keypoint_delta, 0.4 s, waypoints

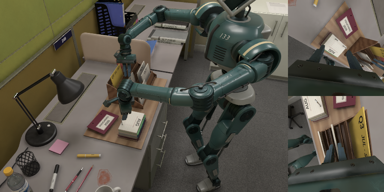R -115 859 1152, 4 93 -35, -95 15 29, 13. L -118 818 804, -16 94 30, -22 -33 92, 70. Base. Camera 1047, -1 67 74, 100 2 0

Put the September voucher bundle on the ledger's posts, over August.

R506541497507498499507500499 L500500500 B500500500
